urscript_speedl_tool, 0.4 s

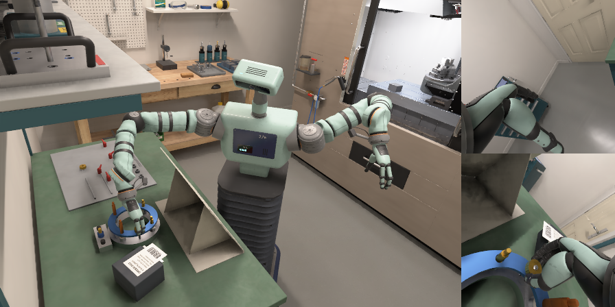R -289 806 833, -1 100 1, 51 1 -86, 22, tips 14 22 104, 20 57 106, 5 57 105. L 516 578 876, 0 100 0, -19 0 98, 81, tips 13 10 103, 18 -89 104, 3 -90 105. Base. Camera 882, 2 50 87, 100 -5 0

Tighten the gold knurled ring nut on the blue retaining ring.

speedl(in_tool([0.006, 0.001, 0.002, 0.01, 0.03, 1.71]), a=5) # right
rq_move(233) # right
set_thumb([0.000, 0.000, 0.000]) # right
set_index([0.000, 0.000, 0.000]) # right
set_middle([0.000, 0.000, 0.000]) # right
speedl(in_tool([-0.001, 0.000, 0.000, 0.00, 0.00, 0.00]), a=5) # left
rq_move(0) # left
set_thumb([0.000, 0.000, 0.000]) # left
set_index([0.000, 0.000, 0.000]) # left
set_middle([0.000, 0.000, 0.000]) # left
set_base([0.000, 0.000, 0.000])
